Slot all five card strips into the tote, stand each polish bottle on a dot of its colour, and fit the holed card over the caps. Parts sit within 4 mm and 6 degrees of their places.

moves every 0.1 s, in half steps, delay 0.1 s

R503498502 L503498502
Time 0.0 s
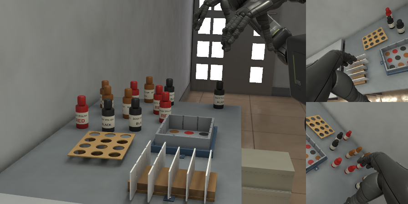C516 R554532598500600500400500492096t515488623i521606624m504606625r487607622l472604602e587505676 L560536499500600500600500508096t515512623i521394624m504394625r487393622l472396602e633533460

hold
Li501500500r500511501l500502501
Li502500500m501500500r500542494l502524507
Li502500500m502500500r502563467l506554496
L500496503r503549448l507560468
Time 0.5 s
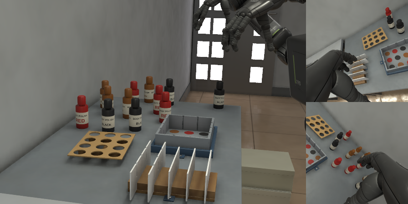C516 R554532598500600500400500492096t515488623i521606624m504606625r487607622l472604602e587505676 L561536499500600500600500508096t515512623i523395624m505394625r488440612l475426609e633534460

Ll504536455
Ll501509466
R500498503 Ll500499488
Lr500499495l501500495
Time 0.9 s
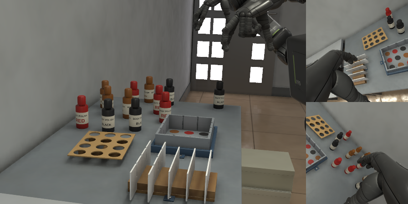C516 R554532598500600500400500492096t515488623i521606624m504606625r487607622l472604602e587505676 L560536499500600500600500508096t515512623i523394624m506394625r490461570l478462563e633533460

Ll501499497
Ri501500500r500489501l500498501 Ll500499497
Ri502500500m501500500r500458494l502476507
Rm502500500r502437467l506446496
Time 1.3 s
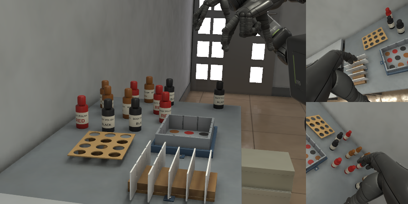C516 R554532598500600500400500492096t515488623i522605624m504606625r487588622l472596606e587505676 L560536499500600500600500508096t515512623i523394624m506394625r490460566l479461560e633533460

Rm502500500r503452448l507440467
Ri501500500l505464455
Rl501491466
Rl500501485
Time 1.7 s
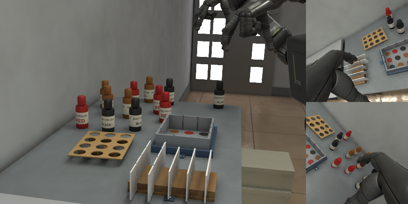C516 R554532598500600500400500492096t515488623i524605624m506606625r490540571l479538563e587505676 L560536499500600500600500508096t515512623i523394624m506394625r490460566l478461560e633533460

Ri500498501r500500495 Li500502501
R498504506t500506501i500491501m500494500l500501498 L494502498t500494501i500509501m500506500
R492514514500498500500t500511501i500486501m500488500 L481510492500502500500t500489501i500514501m500512500
R478536528500494500500t500512501i500488500m500488500 L453526479500506500500t500488501i501512500m500512500
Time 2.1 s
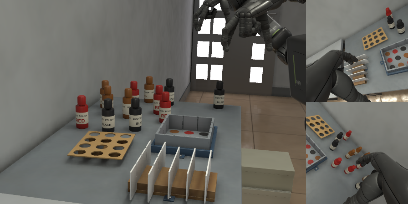C516 R553533599500600500400500492088t515494624i524595626m506600625r490540566l478539560e587506677 L559537498500600500600500507088t515506624i523405626m506400625r490460566l478461560e633534460

R462558544500490500500t500512500i500490500m500488500 L425542467500510500500t500488500i501510500m500512500
R450578557500486500500t500512500i500489500m500488500 L401554457499512502500t500488500i500511500m500512500
R442588564500486500500t500513500i500489500m500488500 L390560451499514502500t500487500i500511500m500512500
R440592568499486502500t500512500i500495500m500489500 L387562449499514502500t500488500i500511500m500512500e456508513
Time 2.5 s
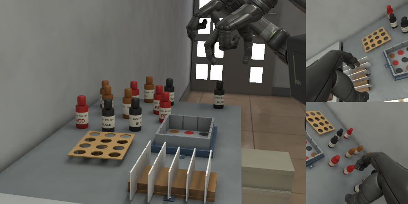C516 R544546608500600500401500484058t515510624i524581626m506584625r490540566l478539560e584517687 L542546490501600500600499500058t515490624i524419626m506416625r490460566l478461560e627537460

R440594568499484502500t500512499i500496499m500495499r500500499l501500499 L386564446499514502500t500489500i500512500m500512500e448508517
R444588566499484502500t500499500i500497500m500498500r500501500l501500500 L387562449499514502500t500490500i500506500m500512500e438508525
R446582562500486500500t500499500i500499500m500499500 L387562449499516502500t500492500i500506500m500505500e427506534
R456570552500490500500t501514498i499492499m500491499r500500499l500500499 L387564449499516502500t500497500i500503500m500504500
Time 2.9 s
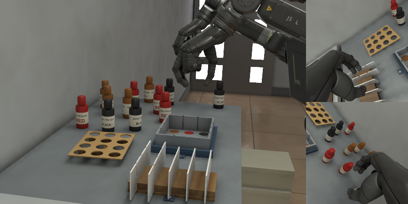C516 R533563620500600500403500474047t515516624i524577625m506578625r490541566l479539560e585531699 L521559479501600500599499490033t515477624i524429626m506430625r490460566l478461560e616538465

R469548537500494500500t500502500i500499500m500498500r500499500l500499500 L389562449500514503500t500501500i500501500m500501500
R485524521499496502500e508512513 L399564453500512503500t501491498i499505498m500506498r500500499l500500499
Rr500500501l500500501 L410572458499510504500t500497499i500502499m500501499r499500500l501500500
R500500503 L429580469498508503500t500491498i500505499m500504499r500500498l501500499
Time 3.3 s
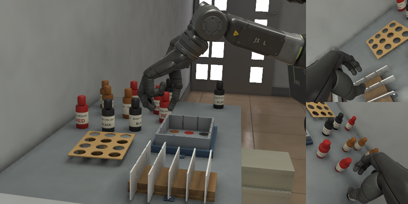C516 R528570624500600500404500471042t515519624i523576625m506576625r490540566l479539560e587535702 L501572470501600501598499482023t516472623i523434624m506434624r490460565l479461559e598541475

R502498501500500500500 L451588480499506502500t499503501i500497501m501498501r500500501l500500501
Rt500499500 L472582488499504502500i500497501r500500501
L489568495m500497501
L498542499
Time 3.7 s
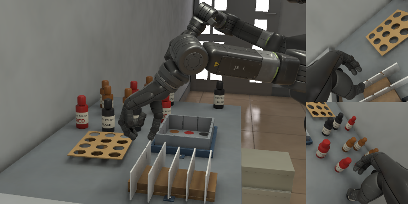C516 R527571625500600500404500471043t515517624i523576625m506576625r490540566l479539560e586535702 L494588466500600500598500479027t515474624i524432625m507432625r490460566l478461560e590549482

L502518501
L502504501
hold
hold
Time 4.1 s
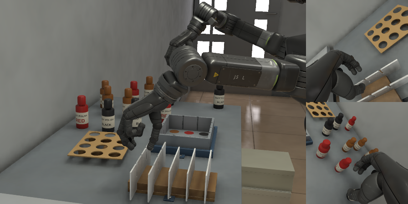C516 R528570624500600500404500471044t515517624i523576625m506576625r490540566l479539560e586535702 L493591466500600500598500479028t515475624i524432625m506432625r490460566l478461560e590551481

L503496502
hold
R504496501
hold
R503496502
hold
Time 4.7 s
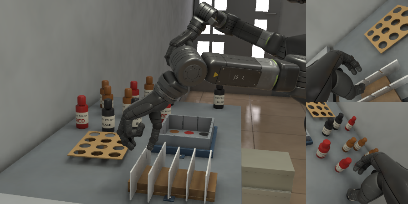C516 R528570625500600500404500471044t515517624i523576625m506576625r490540566l479539560e587535702 L494590466500600500598500479028t515475624i524432625m506432625r490460566l478461560e590551481

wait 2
L505514503t500494500i500505500m500505500
L505530503
L505542503i500505500m500505500
L503538502t500496500i500505500m500505500
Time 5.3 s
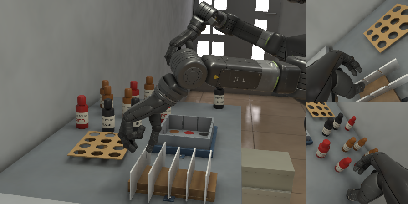C516 R528570625500600500404500471044t515517624i523576625m506576625r490540566l479539560e587535702 L494594466500600500598500479018t515470624i524436625m506436625r490460566l478461560e591553480

L503528502t500496500i500505500m500505500
L504520501500500500500t500496500i500506500m500505500
L502508501t500496500i500506500m500505500
Lt500496500i500506500m500505500
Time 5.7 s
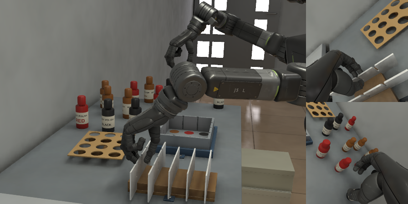C516 R528570625500600500404500471044t515517624i523576625m506576625r490540566l479539560e587535702 L494600467500600500598500479008t515465624i524443626m506442626r490460566l478461560e592556479

Lt500496500i500506500m500505500
L503496502t500495500m500505500
L503480502t500498499i499503499m500501499l501500499e495486507
L505460506t501492497i499505498m500503498r500500498l501500498e500476503
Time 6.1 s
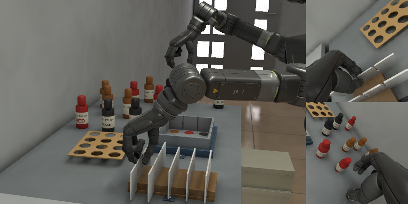C516 R528570625500600500404500471044t515517624i523576625m506576625r490540566l479539560e587535702 L494600467500600500598500478000t515462625i524447626m506447626r490460566l478461560e592555479

L511428523t502487495i498507497m500505497r500500497l501500497e513462492
R503498502 L522412545t502485495i498507497m500506497r500500497
L532424576i498508497m499507497r500500497l500500497
L543454602500500503500r500500497
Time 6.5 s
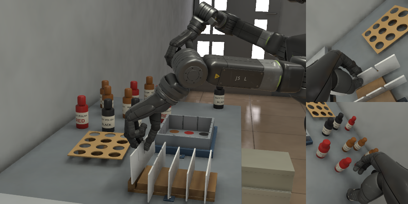C516 R528570625500600500404500471044t515517624i523576625m506576625r490540566l479539560e587534702 L497586474500600500598500479000t515461624i524448626m507447625r490460563l479460557e596548476

L551482619r500500497l500500498
L555492630502502504500r500500497l501499498e542488468
L557498638e527484482
L559500642503500502500r500499497l500499498e516484492
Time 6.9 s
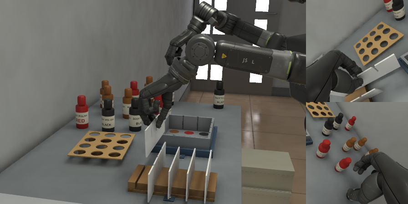C516 R528570625500600500404500471044t515517624i523576625m506576625r490540566l479539560e587535702 L506584497497600500598503478000t515461624i524448626m506447625r490460559l479460554e605545469

L559498642e504484501
L558498639502500504500
L556500635r500499499l500499498
L554500631
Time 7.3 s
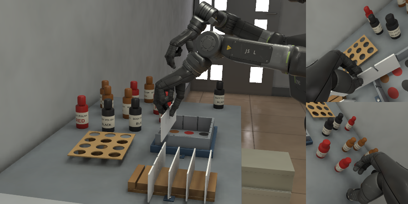C516 R528570625500600500404500471044t515517624i523576625m506576625r490540566l479539560e587534702 L514584520495600501598505478000t515461624i524448626m506447625r490459557l478459552e605543470

L545498606502500501500e473486525
L533498578r499498499e482482519
L518498540e490490510
hold
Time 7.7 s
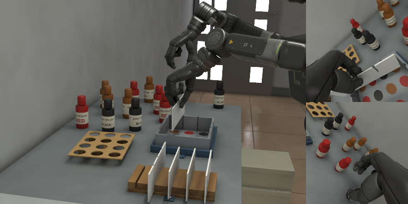C516 R528570625500600500404500471044t515517624i523576625m506576625r490540566l479539560e587535702 L521585539494600501597506478000t515461624i524448626m506447625r490458556l478458551e601540474

hold
hold
hold
L502498501
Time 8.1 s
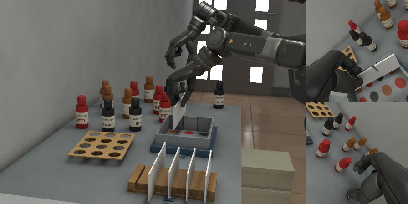C516 R528570625500600500404500471044t515517624i523576625m506576625r490540566l479539560e587535702 L522585540494600501597506478000t515461624i524448626m506447625r490457556l478458551e601540474

hold
L502504501496498502500
L502510501494494505500
L502514501494492505500
L502514501
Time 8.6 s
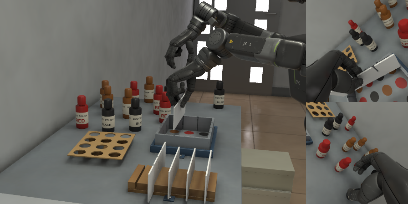C516 R528570625500600500404500471044t515517624i523576625m506576625r490540566l479539560e587535702 L522586540493600499598507480000t515461624i524448626m506447625r490457556l478458551e600540474

L503512502
L504510505
L502508504503500500500
L501510498506500499500
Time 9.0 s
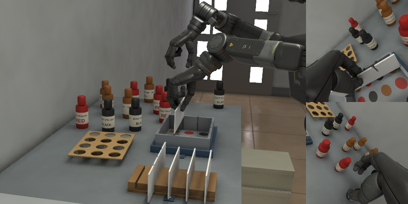C516 R528570625500600500404500471044t515517624i523576625m506576625r490540566l479539560e587535702 L522589540492600498598507482000t515461624i524448626m506447625r490457556l478458551e599541475

L501518496508500499500
L502524494
L501532496
L501538498
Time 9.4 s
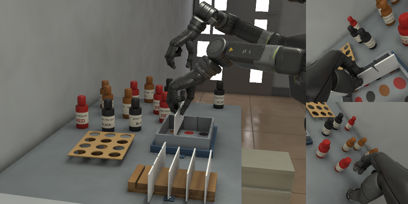C516 R528570625500600500404500471044t515517624i523576625m506576625r490540566l479539560e587535702 L522593540493600502598507482000t515461624i524448626m506448625r490457556l478458551e600544473

L502542501
L502538501
L502524501e497506500
L503512500
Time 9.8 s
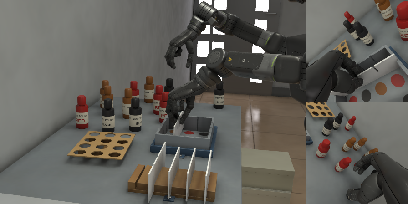C516 R528570625500600500404500471044t515517624i523576625m506576625r490540566l479539560e587535702 L522601540493600502598507482000t515461624i524448626m506447625r490457556l478458551e599547473

L503500500
hold
hold
hold
hold
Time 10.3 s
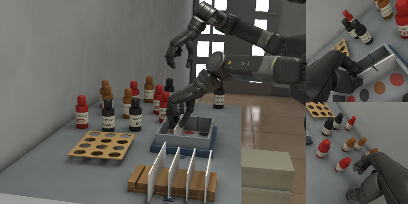C516 R528570625500600500404500471044t515517624i523576625m506576625r490540566l479539560e587535702 L522601540493600502598507482000t515461624i524448626m506447625r490457556l478458551e599547473

L503496500
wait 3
Lt502491497i498506498m500504498
Lt500498499i500501499m500501499
Lt500501500i500499500m500499500
Lt500501500i500499500m500499500
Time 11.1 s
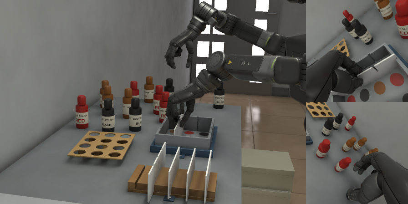C516 R528570625500600500404500471044t515517624i523576625m506576625r490540566l479539560e587535702 L522601540493600502598507482000t515462624i524448626m506447625r490457556l478458551e600547473

Lt500502500i500498500m500498500
Lt500502500i500497500m500497500
L502494501t500506500i500491500m500493500r500501502l500501501
L502490501t500509500i499489500m500490500r501503503l501503503
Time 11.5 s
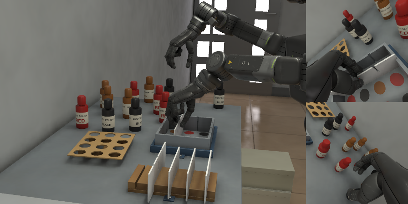C516 R528570625500600500404500471044t515517624i523576625m506576625r490540566l479539560e587535702 L522601540493600502598507482005t514464624i524445626m506444626r490457556l478458551e600547473

L502474501t500506500r500502506l500501504
L502460497r500501504l500501503
L499440484l501501505
L493432465r500500502
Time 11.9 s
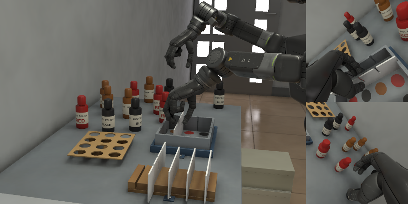C516 R528570625500600500404500471044t515517624i523576625m506576625r490540566l479539560e587535702 L522595539493600502598507482022t515471624i523435626m506435626r490460562l478461556e600545473

L484446430500502497500r500500502l501500504e527484482
L475470397r500500502l500500502e536498474
L468490372501502496500r500500502e538510471
L465498363500502497500r500500502e533516474
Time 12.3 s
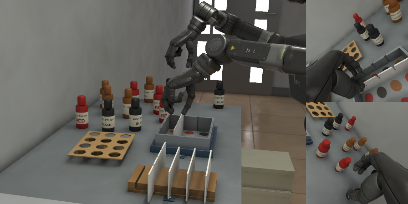C516 R528570625500600500404500471044t515517624i523576625m506576625r490540566l479539560e587535702 L518588525494600501598506481022t515471624i523435626m506435626r490460564l479461559e607544468

L465498360498502496500
L466498361
L467498364498502496500
L465498363
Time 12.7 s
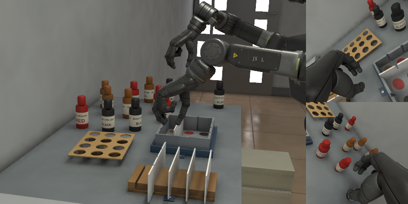C516 R528570625500600500404500471044t515517624i523576625m506576625r490540566l479539560e587535702 L511588495497600501598503480022t515471624i523435626m506435626r490460566l479461560e610547465

L465496365498502496500e479506512
L468500369e467504519
L473508390497502498500
L480520417
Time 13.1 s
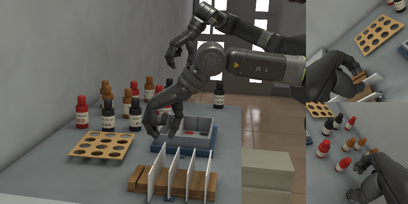C516 R528570624500600500404500471044t515517624i523576625m506576625r490540566l479539560e587535702 L505588471500600501598501479022t514471624i523435626m506435626r490460566l479461560e606548468

L489532453
L496534478
L501522496
L503506500
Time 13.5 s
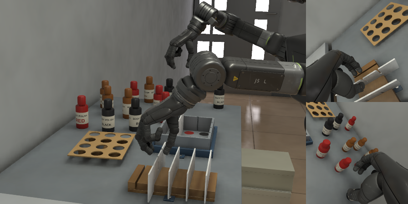C516 R528570624500600500404500471044t515517624i523576625m506576625r490540566l479539560e587535702 L504594464500600500598500478022t514471624i523435626m506435626r490460566l479461560e603552470

L502498501500500500500
hold
hold
hold
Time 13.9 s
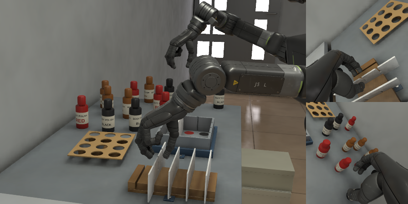C516 R528570625500600500404500471044t515517624i523576625m506576625r490540566l479539560e587535702 L504595464500600500598500478022t514471624i523435626m506435626r490460566l479461560e603552470

hold
hold
L502494504
hold
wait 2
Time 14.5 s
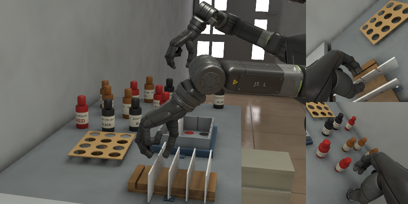C516 R528570625500600500404500471044t515517624i523576625m506576625r490540566l479539560e587535702 L504595464500600500598500478022t514471624i523435626m506435626r490460566l479461560e603552470

L503512502t501497500i500504500m500503500
L503524502t501495500i500507500m500506500
L503530502i500507500
L502520501t500496500i500507499m500506499
L502510501t500496500i500507499m500506499
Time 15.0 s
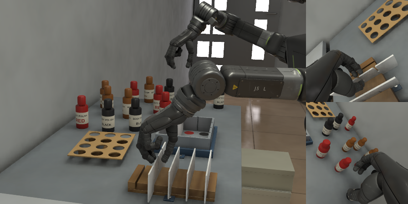C516 R528570624500600500404500471044t515517624i523576625m506576625r490540566l479539560e587535702 L504600465500600500598500478009t515466624i523443626m506441625r490460566l479461560e603554469

Lt500496500i500506500m500505500
Lt500496500i500505500m500504500
L502494504t500496500m500504500
L502480504t500497499m500501499
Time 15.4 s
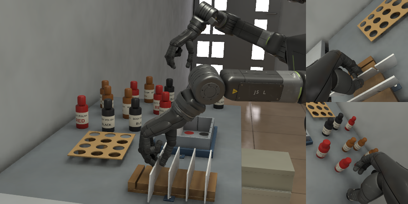C516 R528570625500600500404500471044t515517624i523576625m506576625r490540566l479539560e587535702 L504600464500600500598500478001t515463625i524448626m506447625r490460566l479461560e603554469

L504458505t501492497i499505498m500502498r500500499l500499498
L511424520t501487495i498507497m500504497r500500497l501500497e506464499
L520402541t501486495i498507497m500505498l501499497
L536414577500500503500i498508497r500500497l501499497
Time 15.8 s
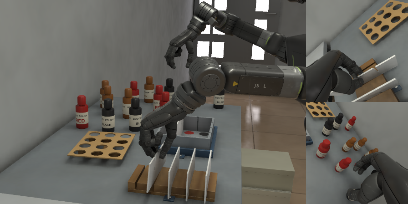C516 R528570624500600500404500471044t515517624i523576625m506576625r490540566l479539560e587534702 L505589468500600500598500478000t515461624i524448626m507447624r490460563l479461557e605549469

L549442608m499506498r500500497
L558476629500500503500l500500498
L561494639500500503500r500500497l500500498e535490481
L563504640500500503500e526492487
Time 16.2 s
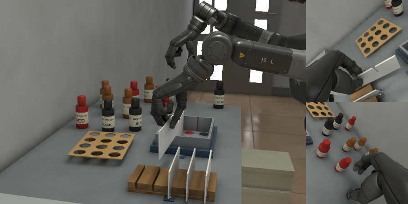C516 R528570625500600500404500471044t515517624i523576625m506576625r490540566l479539560e587535702 L513582486498600500598502479000t515461624i524449626m506448625r490460560l479460554e613546464

L563506640502500504500t502487495r500499497l500499498e513488495
L563506640e498488503
L563506640503502502500
L561504636r500499499l500499499
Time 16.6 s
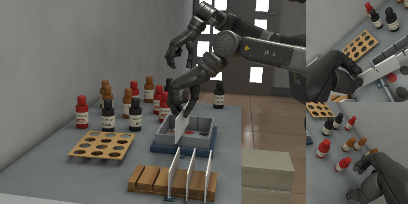C516 R528570625500600500404500471044t515517624i523576625m506576625r490540566l479539560e587535702 L525583516495600501598505478000t515462624i524449626m506448625r490459557l478459552e614543464

L556504625502500504500
L546504598
L531502566r499499499e478484517
L516500533e487486511
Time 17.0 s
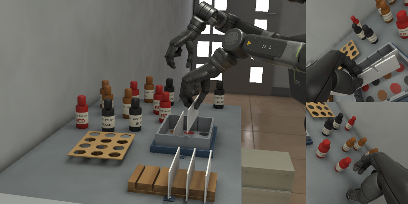C516 R528570625500600500404500471044t515517624i523576625m506576625r490540566l479539560e587535702 L533584534493600501597507478000t515462624i524449626m506448625r490458557l478458551e609542467

Le494494505
hold
hold
hold
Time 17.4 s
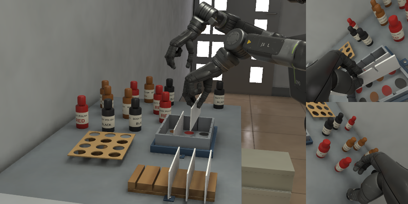C516 R528570625500600500404500471044t515517624i523576625m506576625r490540566l479539560e587535702 L534585537494600501597506478000t515462624i524449626m506448625r490458556l478458551e609541468

hold
hold
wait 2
L501504498507496497500
L501510498512490496500
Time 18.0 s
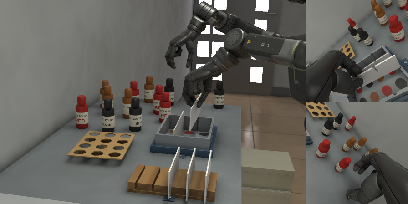C516 R528570625500600500404500471044t515517624i523576625m506576625r490540566l479539560e587535702 L534585537494600502598506479000t515462624i524449626m506448625r490458556l478458551e609541468

L501514498
L503514500
L502512497
L501508496
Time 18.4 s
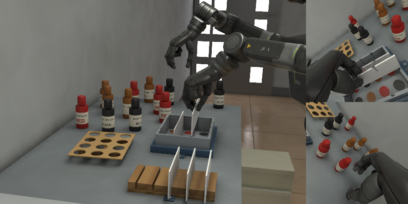C516 R528570625500600500404500471044t515517624i523576625m506576625r490540566l479539560e587535702 L534588537495600507598506483000t515462624i524449626m506448625r490458556l478458551e609543467

L501510498496500502500
L500514503493500503500
L503520507492500501500t503487495i497509496m500505497r500499500
L504524505
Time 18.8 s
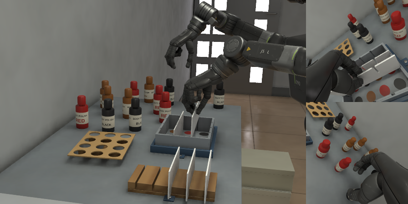C516 R528570625500600500404500471044t515517624i523576625m506576625r490540566l479539560e587535702 L533591537494600503598506483000t515462624i524449625m506448625r490458556l478458551e608544467

L505534503
L503542502
L502542501
L500534500
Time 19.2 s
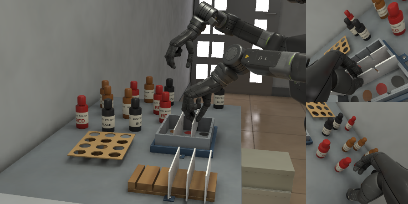C516 R528570625500600500404500471044t515517624i523576625m506576625r490540566l479539560e587535702 L534598537494600502598506483000t516462624i524449625m506448624r490457556l478458551e607547467

L503520500
hold
hold
hold
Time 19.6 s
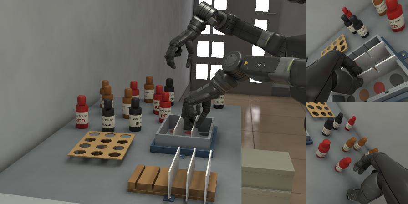C516 R528570625500600500404500471044t515517624i523576625m506576625r490540566l479539560e587535702 L534601537494600502598506483000t516462624i524449625m506448624r490457556l478458551e607548467

hold
Lt502490497i498506498m499504499
L500500500t501497499i499502499m500501499e499494502
Lt500501500i500499500m500499500
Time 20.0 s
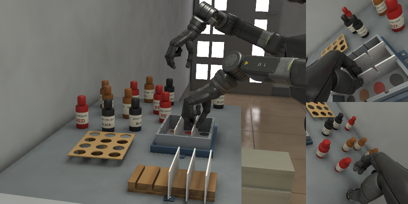C516 R528570625500600500404500471044t515517624i523576625m506576625r490540566l479539560e587535702 L534601537494600502598506483000t515462624i524449626m506448625r490457556l478458551e607548467

Lt500501500i500499500
Lt500501500i500498500m500498500
L502496501t500502500i500498500m500497500
L503494500t500506500i500493500m500493500r500501501l500501501
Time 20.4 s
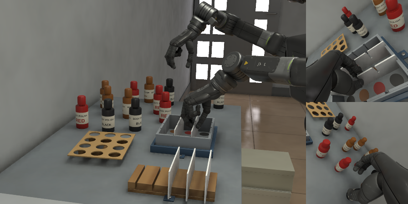C516 R528570625500600500404500471044t515517624i523576625m506576625r490540566l479539560e587535702 L534601537494600502598506483005t515465624i524446626m506444625r490457556l478458551e607547467

L503486500t500509500i500488500m500490500r500500503l500500503
L503474500t500506501r500502505l500501504
L501458498t500502500m500495501r500501503
L498442486r500503504l501502504
